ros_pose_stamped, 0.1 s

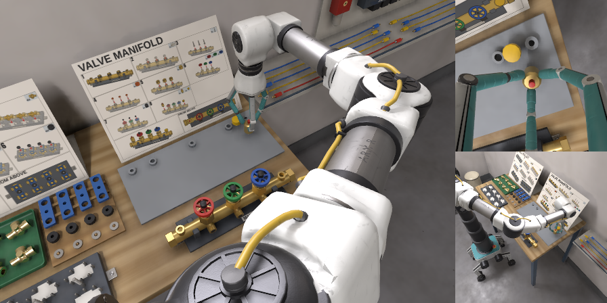R 569 -468 56, 0 0 -100, -71 -70 0, 25, tips 0 -17 199, 17 10 199, -17 10 199. Base. Camera 10 -193 769, 55 -20 -81, -38 -92 -3
pose: {position: {x: 0.5690, y: -0.4683, z: 0.0559}, orientation: {x: -0.923, y: 0.385, z: -0.001, w: 0.000}}
gripper: {position: 0.0252}
thumb: {thumb_x: 0.0000, thumb_y: -0.0175, thumb_z: 0.1990}
index: {index_x: 0.0167, index_y: 0.0102, index_z: 0.1992}
middle: {middle_x: -0.0171, middle_y: 0.0102, middle_z: 0.1994}
base: {forward: 0.0000, left: 0.0000, turn_left: 0.000}

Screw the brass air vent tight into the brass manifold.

pose: {position: {x: 0.5685, y: -0.4684, z: 0.0561}, orientation: {x: -0.923, y: 0.385, z: -0.001, w: 0.000}}
gripper: {position: 0.0105}
thumb: {thumb_x: 0.0000, thumb_y: -0.0023, thumb_z: 0.1941}
index: {index_x: -0.0037, index_y: -0.0016, index_z: 0.1913}
middle: {middle_x: 0.0053, middle_y: -0.0029, middle_z: 0.1910}
base: {forward: 0.0000, left: 0.0001, turn_left: 0.000}
